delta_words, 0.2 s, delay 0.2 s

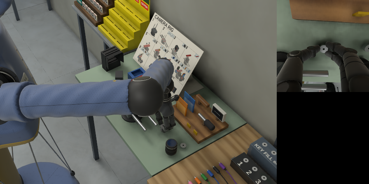R 106 1321 1122, 0 100 0, 53 0 -85, 14, tips 0 -19 176, 15 17 177, -15 18 177. Base. Camera 1342, -1 70 71, 100 1 0

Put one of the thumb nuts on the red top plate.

R left 1 up 23 near 1 tipaway 0 close 14t500517493i500486495m500486495 B500500500
